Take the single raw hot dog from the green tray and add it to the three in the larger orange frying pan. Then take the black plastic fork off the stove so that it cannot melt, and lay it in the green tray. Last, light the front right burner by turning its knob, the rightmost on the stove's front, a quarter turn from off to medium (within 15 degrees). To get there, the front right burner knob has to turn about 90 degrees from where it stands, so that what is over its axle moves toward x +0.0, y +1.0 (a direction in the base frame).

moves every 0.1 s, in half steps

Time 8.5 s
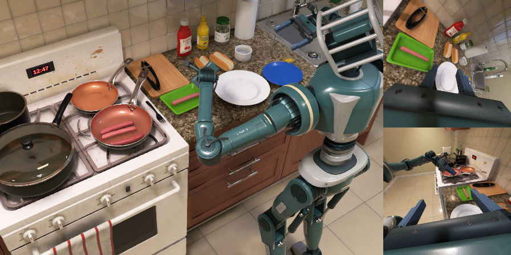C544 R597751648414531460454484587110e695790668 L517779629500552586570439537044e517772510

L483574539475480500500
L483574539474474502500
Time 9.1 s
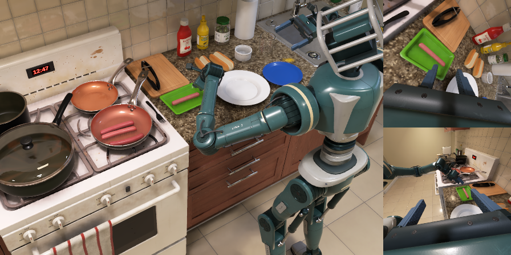C544 R597751648414531460454484587110e695790668 L511801641474573563552456573044e517785534

L488536519488464501500
L490530517489464498500
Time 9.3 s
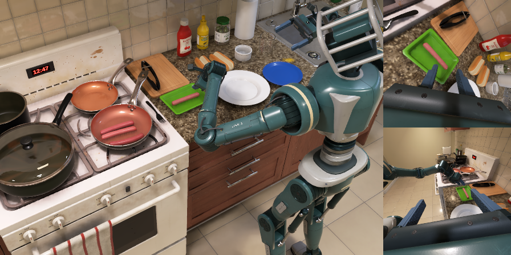C544 R597751648414531460454484587110e695790668 L510805643466576556542459581044e518788541

L489526515491462498500
L491524513493462497500
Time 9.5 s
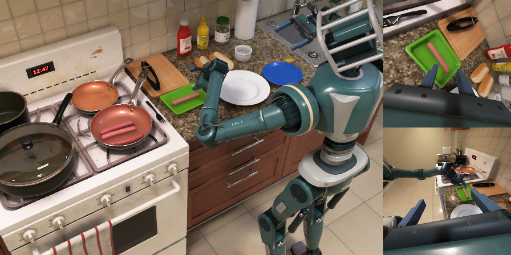C544 R597751648414531460454484587110e695790668 L509807644461577550532461586044e519790547

L493520512497462497500
L494518510499462494500e512502542
